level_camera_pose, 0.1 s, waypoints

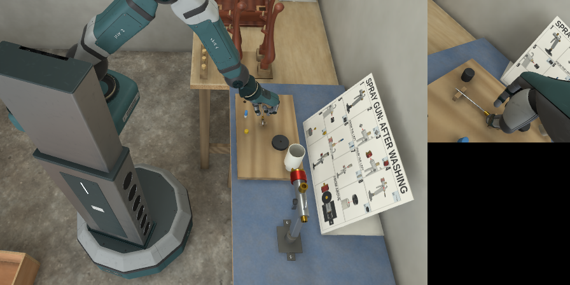R 199 965 766, 0 100 5, 100 0 -1, 9, tips 15 29 124, 15 63 126, 6 43 74. Base. Camera 1831, 2 83 55, 100 -2 0
R550741441500600505600500499009t500500500i500500500m500500500 B500500500

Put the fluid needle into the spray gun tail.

R550746442501600505600499499007t500502500i500498500
